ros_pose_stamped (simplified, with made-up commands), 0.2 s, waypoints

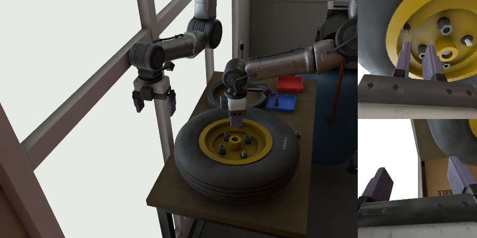R 420 -315 252, 0 0 -100, 0 100 0, 94. L 295 -96 147, 0 0 -100, 94 34 0, 23. Camera 1198 94 837, -74 -32 -59, -33 94 -10
right_pose: {position: {x: 0.4200, y: -0.3147, z: 0.2519}, orientation: {x: 0.000, y: 1.000, z: 0.000, w: 0.000}}
right_gripper: {position: 0.0940}
left_pose: {position: {x: 0.2946, y: -0.0963, z: 0.1474}, orientation: {x: 0.573, y: 0.819, z: -0.001, w: 0.001}}
left_gripper: {position: 0.0232}

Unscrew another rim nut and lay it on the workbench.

right_pose: {position: {x: 0.4200, y: -0.3148, z: 0.2517}, orientation: {x: 0.000, y: 1.000, z: 0.000, w: 0.000}}
left_pose: {position: {x: 0.3003, y: -0.1011, z: 0.1473}, orientation: {x: 0.759, y: 0.651, z: -0.001, w: 0.001}}
